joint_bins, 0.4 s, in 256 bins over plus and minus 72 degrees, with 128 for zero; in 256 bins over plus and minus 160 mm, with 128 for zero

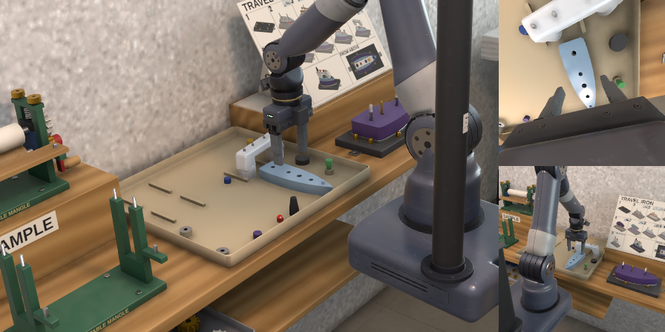R joints -7 26 106 0 49 3, 420 48 80, -1 0 -100, 8 -100 0, 71. Torso joints 512. Base. Camera -758 1189 850, 68 -59 -44, -68 -73 -8

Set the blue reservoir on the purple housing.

128 130 129 128 125 129 164 128 128 128 128
